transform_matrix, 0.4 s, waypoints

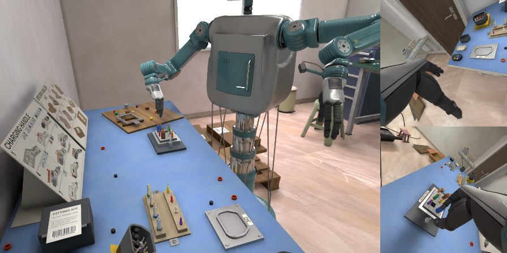R 396 -228 118, 0 1 -100, 47 88 1, 16, tips 15 25 124, 16 69 125, 6 44 74. L 373 500 248, 0 0 -100, -86 -50 0, 96, tips 15 12 123, 21 -106 124, 4 -106 125. Base. Camera 1148 714 554, -66 -64 -39, -69 72 -2
right matrix: -0.881 0.473 0.001 0.396 0.473 0.881 0.006 -0.228 0.002 0.006 -1.000 0.118; gripper: 0.016; thumb: 0.015 0.025 0.124; index: 0.016 0.069 0.125; middle: 0.006 0.044 0.074
left matrix: 0.504 -0.864 0.003 0.373 -0.864 -0.504 -0.004 0.500 0.005 -0.001 -1.000 0.248; gripper: 0.096; thumb: 0.015 0.012 0.123; index: 0.021 -0.106 0.124; middle: 0.004 -0.106 0.125
base: 0.000 0.000 0.000

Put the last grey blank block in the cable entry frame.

right matrix: -0.784 0.621 -0.002 0.362 0.621 0.784 0.002 -0.382 0.003 0.000 -1.000 0.111; gripper: 0.017; index: 0.015 0.070 0.125
left matrix: 0.504 -0.864 0.003 0.373 -0.864 -0.504 -0.003 0.499 0.004 -0.001 -1.000 0.248
